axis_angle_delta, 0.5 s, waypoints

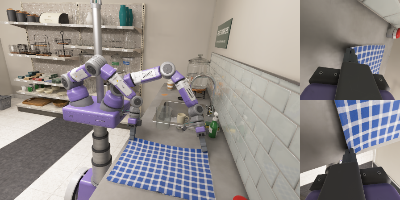R 170 313 30, 26 0 -97, 97 0 26, 3. L 165 736 31, 53 31 -79, 84 -9 53, 2. Camera 990 581 584, -92 -19 -34, -22 97 5

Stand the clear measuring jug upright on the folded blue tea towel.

right position: 0.0 0.0 0.0; rotation: 0.07 1.00 0.01 0.1; gripper: 2.9
left position: 0.0 0.0 0.0; rotation: 0.59 -0.80 -0.10 0.2; gripper: 4.4
